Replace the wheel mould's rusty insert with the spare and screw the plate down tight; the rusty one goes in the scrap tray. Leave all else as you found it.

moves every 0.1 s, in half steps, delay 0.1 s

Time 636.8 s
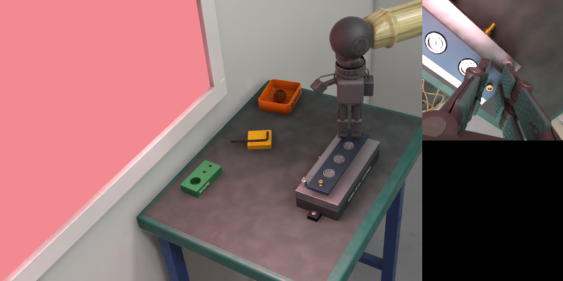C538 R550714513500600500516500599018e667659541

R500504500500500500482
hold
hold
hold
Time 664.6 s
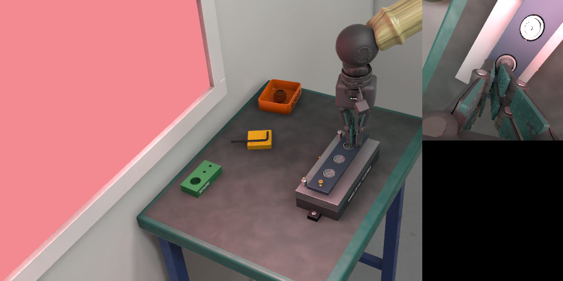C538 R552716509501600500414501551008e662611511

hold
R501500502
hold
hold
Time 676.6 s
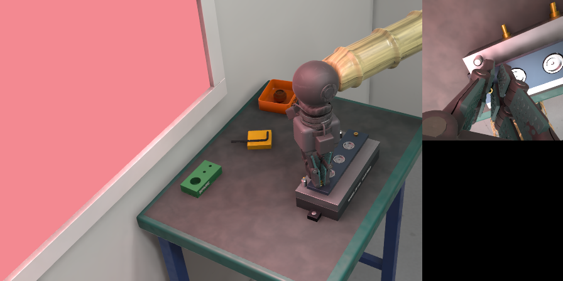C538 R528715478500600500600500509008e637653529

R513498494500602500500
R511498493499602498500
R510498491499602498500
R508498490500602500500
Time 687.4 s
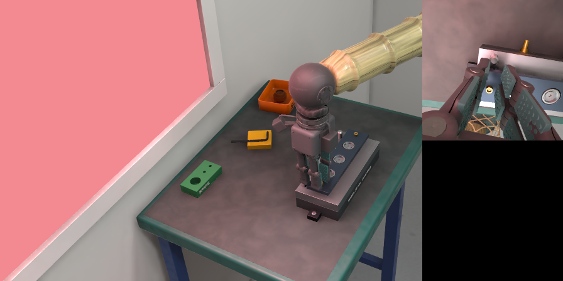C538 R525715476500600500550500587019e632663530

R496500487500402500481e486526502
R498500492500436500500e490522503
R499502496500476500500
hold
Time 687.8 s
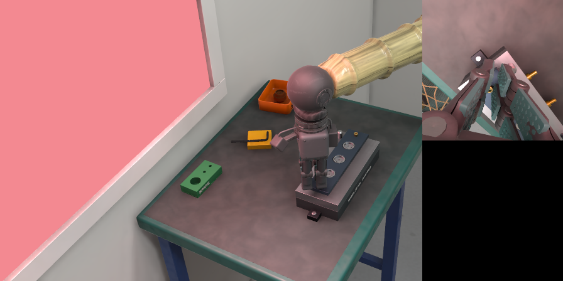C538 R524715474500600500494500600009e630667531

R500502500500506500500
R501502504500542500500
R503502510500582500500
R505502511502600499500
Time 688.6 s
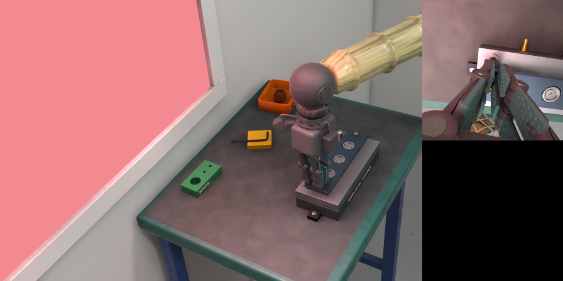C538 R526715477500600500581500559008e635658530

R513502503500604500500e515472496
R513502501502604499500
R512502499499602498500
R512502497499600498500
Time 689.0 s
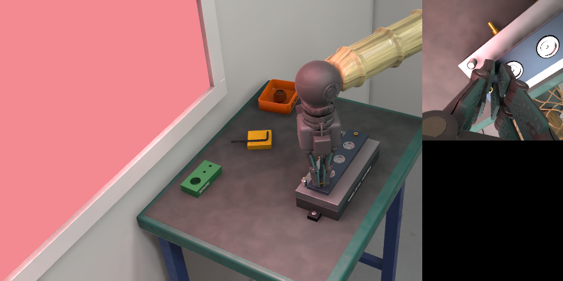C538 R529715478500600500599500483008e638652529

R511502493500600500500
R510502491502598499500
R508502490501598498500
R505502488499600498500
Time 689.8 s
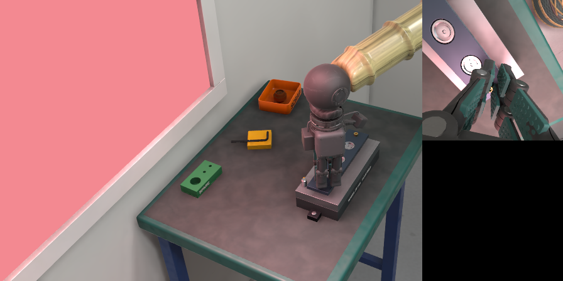C538 R532715474500600500485500401008e640634520

R492502488500606500500
R490502488500608500500
R489502491500610500500
R488502493500610500500
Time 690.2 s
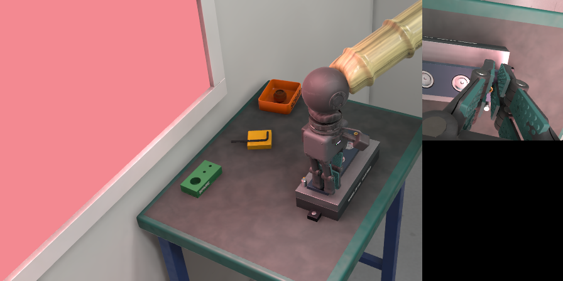C538 R530716471500600500418500443008e638623510

R486502495500610500500
R485502498500608500510
R490500501502574499500
R496502499502530499500
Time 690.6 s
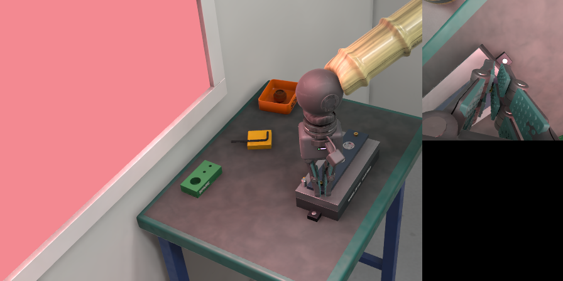C538 R527716471501600500402501520015e635614500

hold
hold
R500498500500500500500
hold
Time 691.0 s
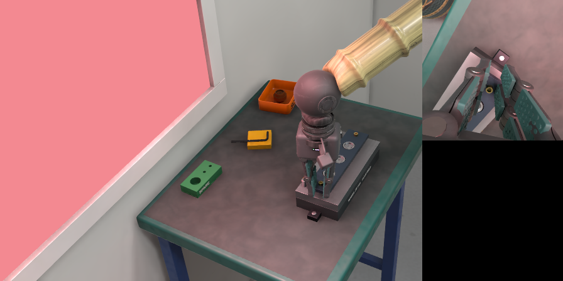C538 R527716470501600500403501526018e635613499

hold
R506500500500452500500
R512500499500404500500
R515502502498388501500
R514500505498386501500
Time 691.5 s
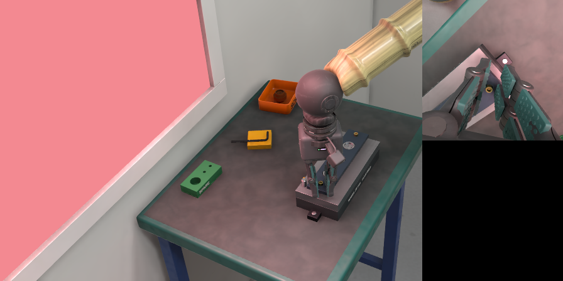C538 R529716471501600500402501480018e637621508

R510500508500388500500
R509500510500390500500
R507502511500394500500
R505502511500396500500
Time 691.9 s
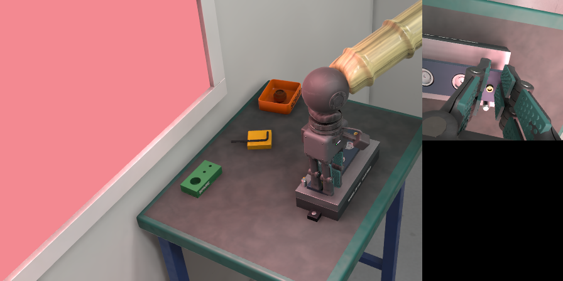C538 R531715473500600500451500413018e640632519

R503500512500396500500
R501500512500396500500
R497500513500398500500
R492500510500398500500
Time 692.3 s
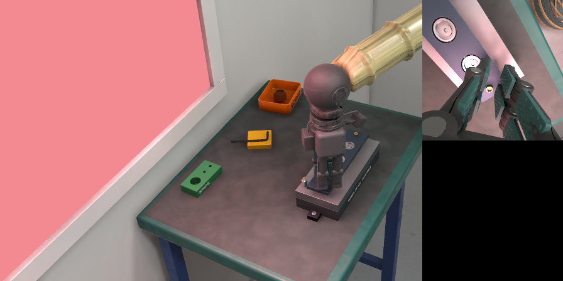C538 R532715475500600500528500404018e640642525

R492500508500396500500
R492502508502396499500
R489500507502396499500
R487500504499398498500
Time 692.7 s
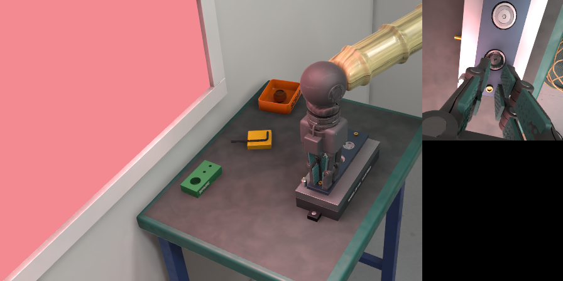C538 R530715478500600501588500452018e639650528

R486502502499398498500e484542511
R487500499500396500500
R489500497500396500500
R488500493500396500500
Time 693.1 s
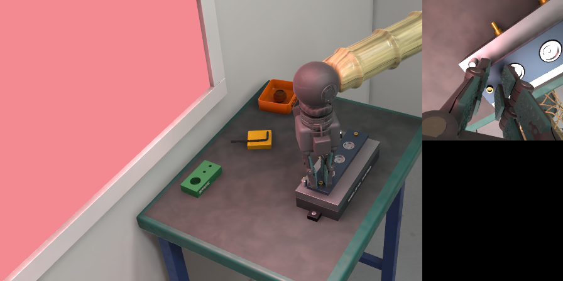C538 R527715478500600500596500529018e635658530

R487500491500396500500
R491500490500398500500
R494500487500396500500
R494500487500396500500
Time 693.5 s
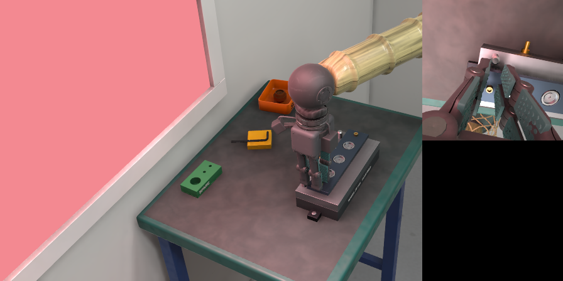C538 R525715476500600500547500588018e632664530

R496500487500398500500e488530503
R501500487500408500482
R502502493500444500500
hold
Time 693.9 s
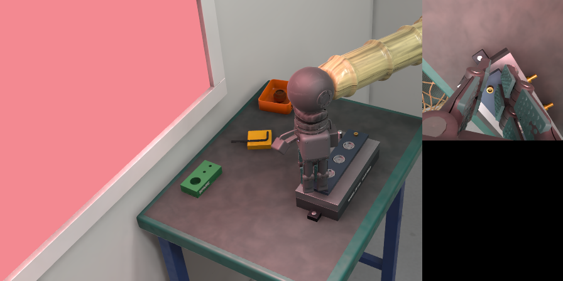C538 R524715474500600500478500598010e630668531

hold
R500500500500510500500
R500500506500550500500
R499500511500588500500
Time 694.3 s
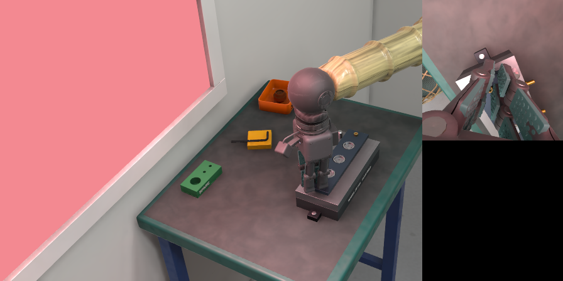C538 R524715474500600501483500598008e630667531

R501500512500602500500
R505500511500602500500
R507500511502604499500e512476499
R509500510502604499500e512478499
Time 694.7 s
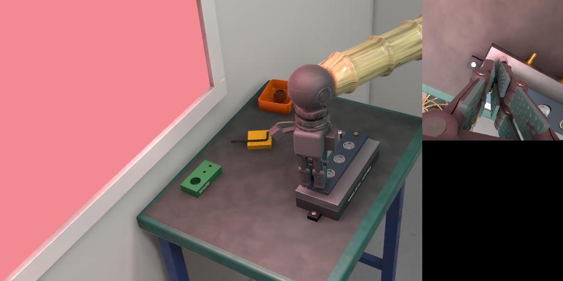C538 R525715477500600500556500583008e633662531

R510500508502604499500
R512500505500604500500
R513500503500604500500
R512500499502602499500
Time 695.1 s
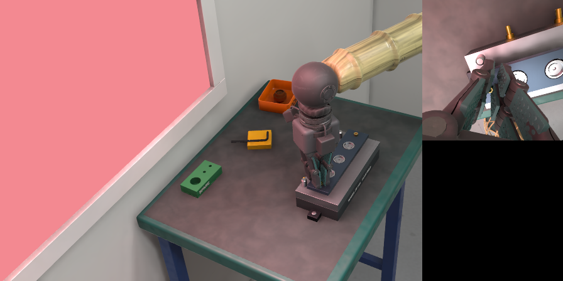C538 R527716478500600500598500518008e637655530

R512500497501600498500
R511500495499600498500
R511500493500600500500e510470491
R510500491500600500500
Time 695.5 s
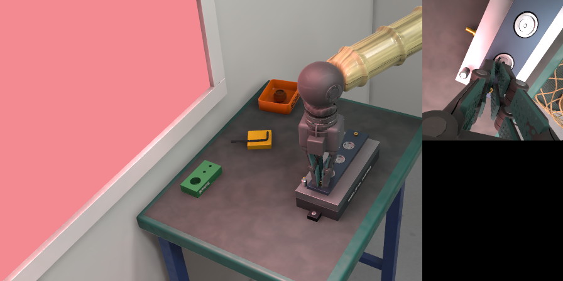C538 R530716477500600500583500444008e639648528

R508500490500600500500
R505500488500600500500
R503500487500602500500
R500500485500604500500
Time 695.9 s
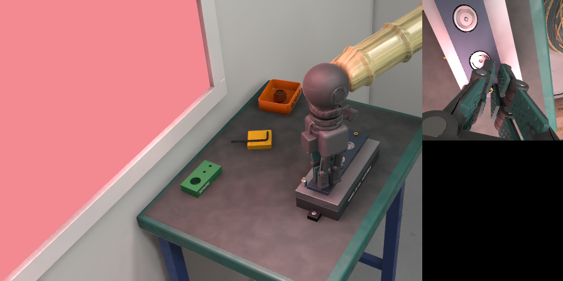C538 R532716475500600500520500402008e640639523

R496500487500604500500
R494500487500604500500
R492500488500606500500
R491500490500608500500
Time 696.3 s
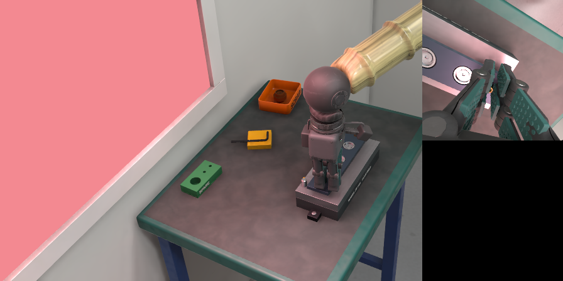C538 R531716472500600500444500417008e639629516

R487500491500610500500
R486500494500610500500
R485500498502612499500
R485500500502610499510
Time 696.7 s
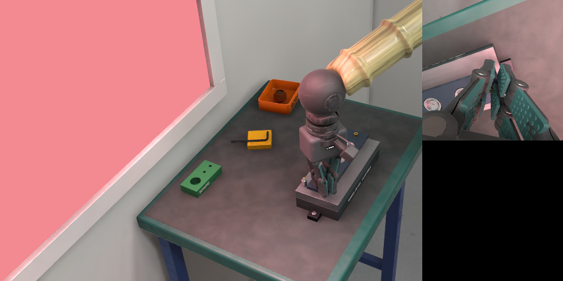C538 R528716470501600500401501486008e636618505

R490500501502576501500
R496500501501530502500
hold
R501500502500500500500
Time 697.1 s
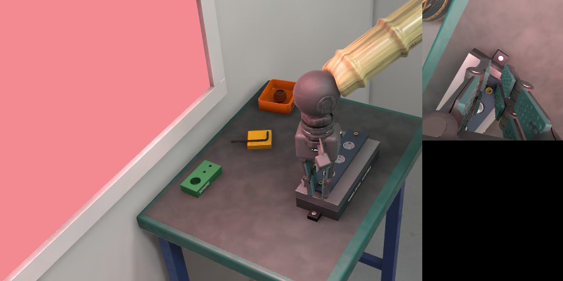C538 R527716471501600500405501531018e635614499

hold
hold
R497478503502488499500
R491458511504470499503
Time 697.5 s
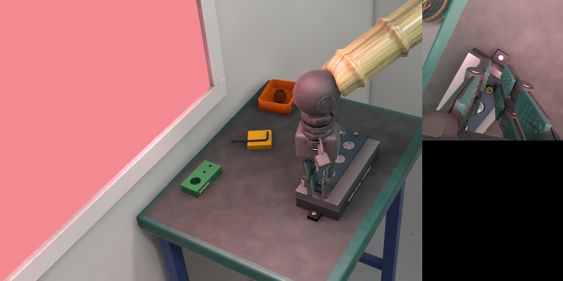C538 R527716471501600500404501529018e635614499

R480464524506438498500
R472484535509410495503
R467496540511398493500
R466496541511396493500
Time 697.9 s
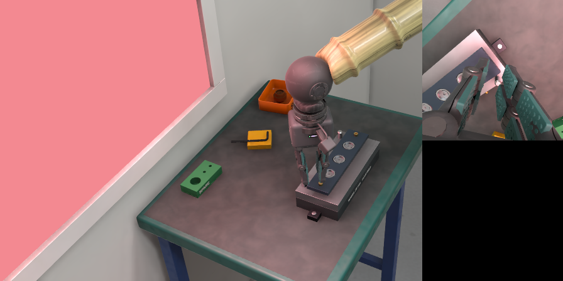C538 R522709477502600506403503477022e632620505

R467496540509398489500
R469500540509400487504
R469502538509400487500
R471500537508400485500
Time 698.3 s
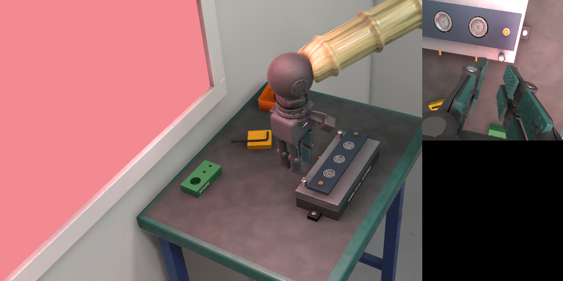C538 R515708486502599514448513416026e627630510

R471500537510404483500
R468504536509406481503
R470504535509406479500
R471502537508408477500e476542511
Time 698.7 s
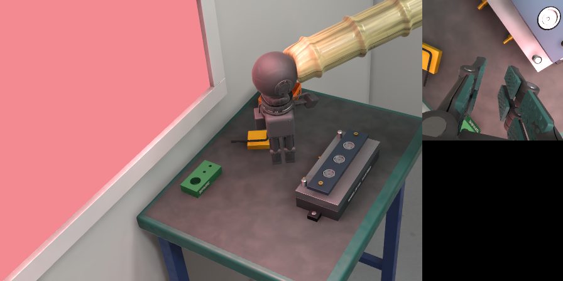C538 R508709494503598521520521404029e622637511

R470502535508408477500e475552515
R471506537508408475500e475546509
R471506537509408473504
R472506535509410471500
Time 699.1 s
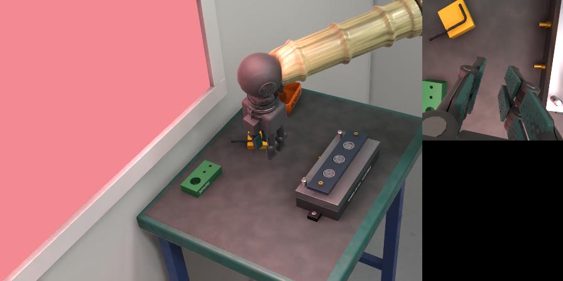C538 R501710503503596529580515442032e616647513

R472506533506414469500
R472510535506414469500
R472510535508414469503
R472510535507414465500
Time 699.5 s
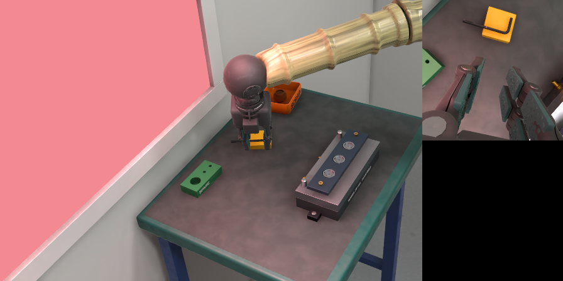C538 R495711510504593535600494505035e611651510

R472514535506416463500
R472518535506418463500
R472518535508416462500
R472518535508418461504
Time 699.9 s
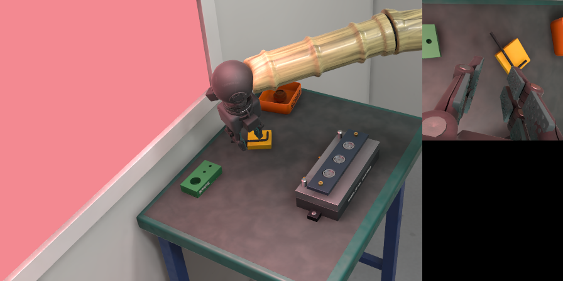C538 R489715518505590542572467561036e605655507

R472522533507420457500
R470526533505420457500
R479520522504442470500
R492506510503476489500
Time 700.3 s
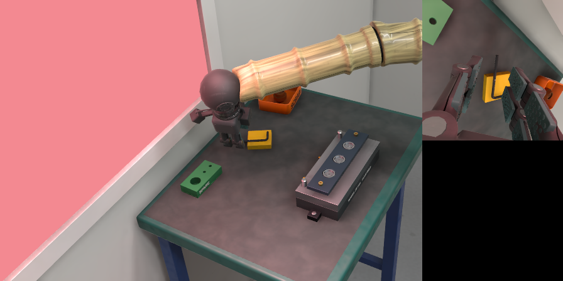C538 R482720526505587549513451586040e599660504

R500498500
hold
hold
hold
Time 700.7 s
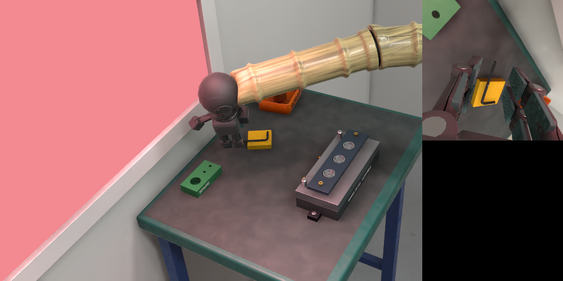C538 R482720526505587550507450586040e599660504

R501518510500500500474
R501536520
R503542526
R502534522500502500500
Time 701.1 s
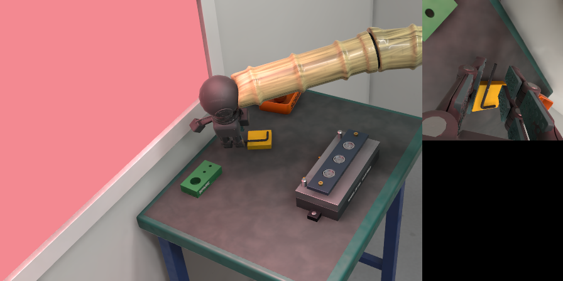C538 R482726529505587550507450586013e599663505

R502524514
R501520510
R502510506
R501502502500500500486
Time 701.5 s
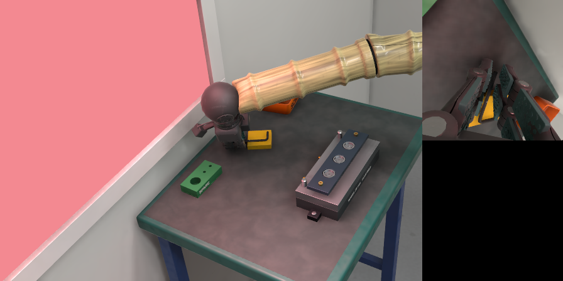C538 R482731532505587550508450586014e599666506

hold
hold
hold
R500496500
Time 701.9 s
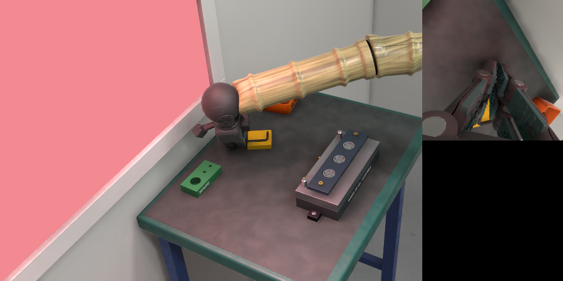C538 R482731532506587550508450586004e599666506

R502478499499500502500
R508454500497502505500
R531434498486508518500
R553428498472514533500
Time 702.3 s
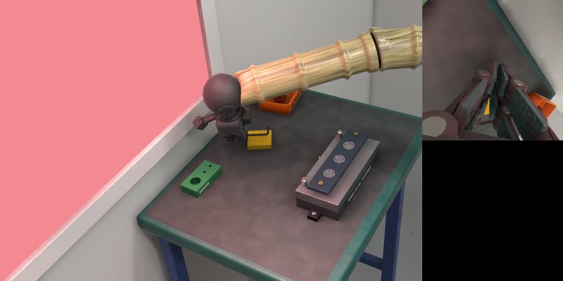C538 R485722532501589546513454588004e605661510

R571430501461520540500
R576446498457522541500
R574460496457522539500
R576470498454522538500
